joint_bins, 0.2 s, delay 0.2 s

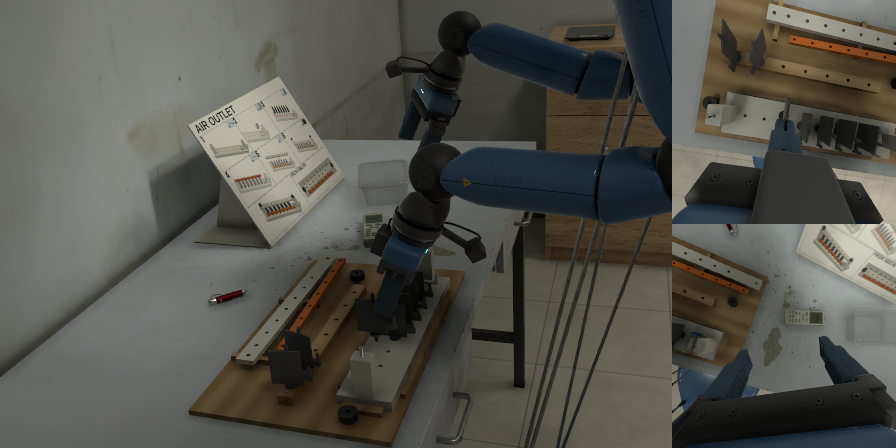R joints 2 -18 128 0 -85 146, 406 -225 217, 42 -1 -91, 48 -85 23, 94. L joints -15 -26 114 -7 -66 17, 353 166 107, 39 0 -92, 1 -100 0, 2. Torso joints 788. Base. Camera 40 1060 645, 36 -85 -39, -93 -34 -10

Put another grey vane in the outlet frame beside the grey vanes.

128 127 129 128 128 128 255 127 127 128 127 130 130 0 128 128 128 128
